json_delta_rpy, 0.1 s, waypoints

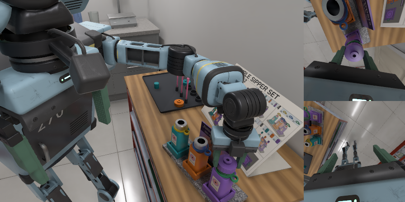R 395 -174 458, 0 0 -100, 0 -100 0, 110. L 598 124 182, 1 -1 -100, 93 38 1, 54. Base. Camera 587 -290 658, -40 71 -57, 88 48 -2

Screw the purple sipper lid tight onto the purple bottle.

{"right": {"position": {"x": -0.4, "y": -0.1, "z": 0.4}, "rotation": {"roll": 0.0, "pitch": 0.1, "yaw": 0.0}}, "left": {"position": {"x": -0.2, "y": 0.3, "z": -5.9}, "rotation": {"roll": 0.5, "pitch": 0.4, "yaw": 0.1}, "grip": 0.40}, "base": {"forward": -0.1, "left": 0.1, "turn_left": 0.0}}
